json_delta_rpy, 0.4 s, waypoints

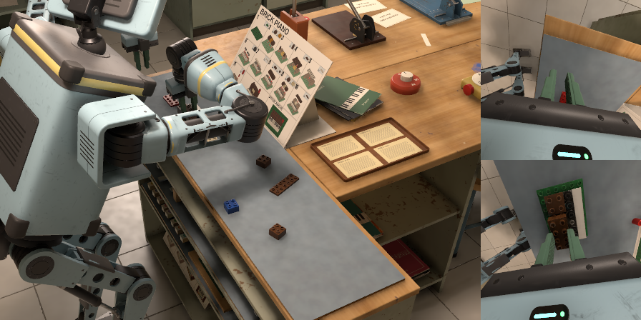R 420 33 888, 10 7 -99, 99 -13 9, 25. L 429 333 895, 0 0 -100, 99 -13 0, 18. Base. Camera -414 -1357 1993, 46 62 -63, 80 -60 0

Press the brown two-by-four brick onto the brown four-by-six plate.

{"right": {"position": {"x": 0.0, "y": 0.0, "z": -6.0}, "rotation": {"roll": -0.2, "pitch": -0.1, "yaw": 0.3}, "grip": 0.00}, "left": {"position": {"x": -0.5, "y": -0.7, "z": -0.9}}}
